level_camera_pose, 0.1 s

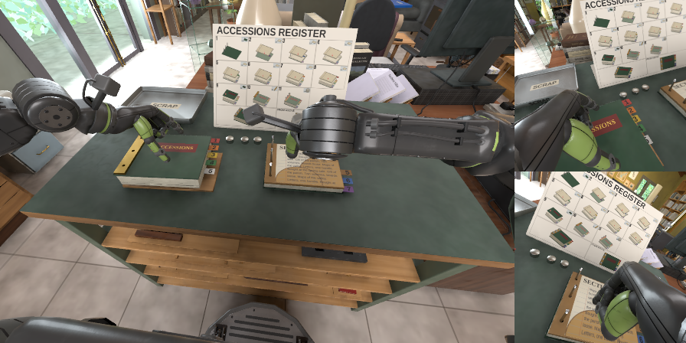R 78 334 357, -12 97 21, 25 -18 95, 0, tips 21 44 80, 17 47 124, 6 44 75, -10 40 66, -20 34 61. L -209 334 386, 50 87 -3, -7 1 -100, 60, tips 15 4 125, 15 -98 126, 6 -44 74, -10 -40 66, -22 -39 60. Base. Head 7 49. Camera 434, 0 75 66, 100 0 0
R520583339488597521525482595000t500500500i500500500m500500500r500500500l500500500 L448583347550587497493501400060t500500500i500500500m500500500r500500500l500500500 B500500500 E500500

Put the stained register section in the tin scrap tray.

R532584338489597521527482595000i500501501m500499499 L461584347546589498493502400060
